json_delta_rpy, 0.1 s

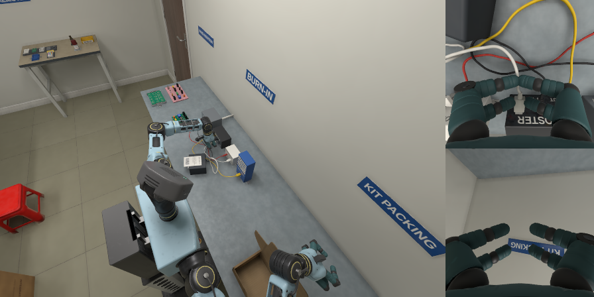R 465 -386 393, 77 -28 -58, 24 96 -14, 25, tips 19 -20 109, 19 20 109, -19 20 109, -19 -20 109. L 442 511 62, 8 0 -100, -1 100 0, 0, tips 19 4 108, 19 -7 108, -19 -14 108, -19 14 108. Base. Camera 89 -320 1146, 30 55 -78, 89 -46 2

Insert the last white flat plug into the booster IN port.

{"left": {"position": {"x": 2.5, "y": 0.0, "z": -5.3}}}
